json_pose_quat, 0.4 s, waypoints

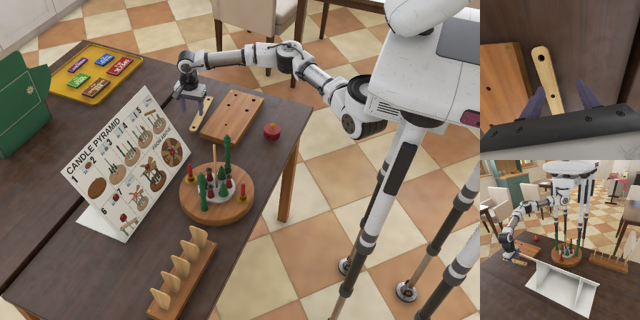R 879 -98 44, -1 0 -100, 99 16 -1, 60. Base. Camera 185 992 1146, 28 -62 -73, -91 -41 0
{"arm": {"position": [0.879, -0.098, 0.044], "rotation": [0.003, -0.648, -0.761, 0.003], "gripper": 0.060}, "base": [0.000, 0.000, 0.000]}

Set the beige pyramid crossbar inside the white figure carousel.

{"arm": {"position": [0.858, -0.121, 0.045], "rotation": [0.002, -0.652, -0.758, 0.003]}}
